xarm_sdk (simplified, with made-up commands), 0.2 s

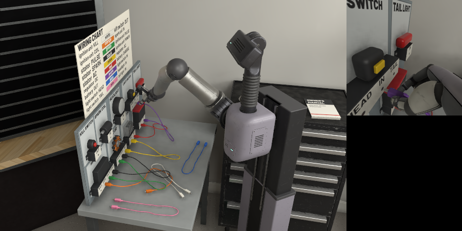R 303 -600 236, 53 -40 -75, -61 -80 0, 3, tips 14 28 104, 13 50 105, 6 38 53, -8 36 47. Base. Camera 836 1043 1122, -35 -80 -49, -91 40 -1
arm.set_servo_cartesian([303.4, -600.1, 236.0, 180.0, -41.4, -37.3])
arm.set_gripper_position(28)
arm.move_thumb(13.7, 28.4, 104.0)
arm.move_index(13.4, 49.6, 105.2)
arm.move_middle(5.7, 37.6, 52.7)
arm.move_ring(-8.2, 35.9, 46.7)
base.move(0.0, 0.0, 0.0)

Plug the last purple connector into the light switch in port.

arm.set_servo_cartesian([307.4, -603.6, 236.0, 180.2, -41.3, -37.4])
arm.set_gripper_position(0)
arm.move_thumb(14.9, 35.9, 101.8)
arm.move_index(14.6, 41.7, 102.7)
arm.move_ring(-8.2, 36.0, 46.6)
base.move(0.1, -0.1, 0.0)
